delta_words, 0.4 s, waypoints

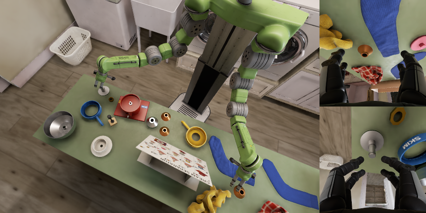R -414 958 644, -42 91 5, -11 0 -99, 39, tips 18 -28 147, 18 28 146, -18 28 146, -18 -28 147. L 513 967 8, 26 92 -29, 75 0 66, 126, tips 18 74 147, 18 -74 147, -18 -74 147, -18 74 147. Base. Camera 1080, 3 90 43, 100 -3 0

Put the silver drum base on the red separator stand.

R left 18 down 44 away 1 tipaway 0 open 1t500500500i500500501m500500501r500500500 L left 1 up 1 away 1 B500500500
